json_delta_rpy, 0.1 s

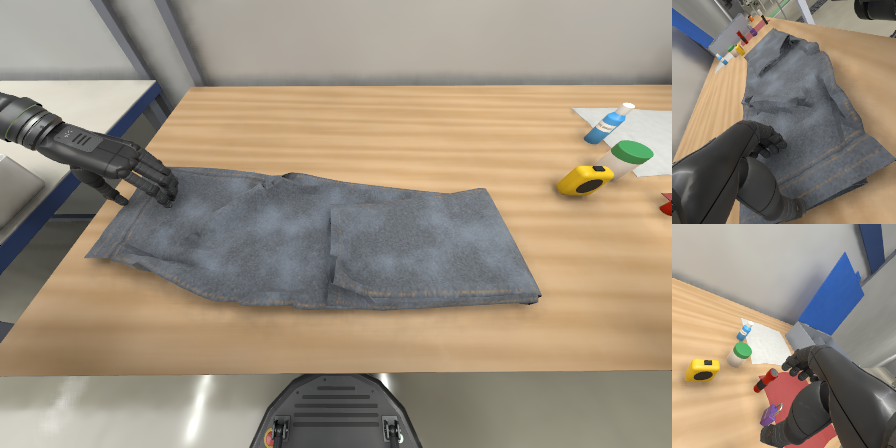R 399 -527 202, 24 -20 -95, 73 -61 31, 78, tips 15 0 124, 21 93 126, 4 93 125, -13 93 122, -27 92 108. L 501 361 29, 0 -1 -100, 1 100 -1, 71, tips 15 -4 124, 21 -90 126, 4 -90 125, -13 -90 122, -27 -93 108. Base. Head 0 38. Camera 228 0 350, 56 0 -83, 0 -100 0

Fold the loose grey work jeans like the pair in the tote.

{"left": {"position": {"x": -0.1, "y": 0.0, "z": -1.9}}}
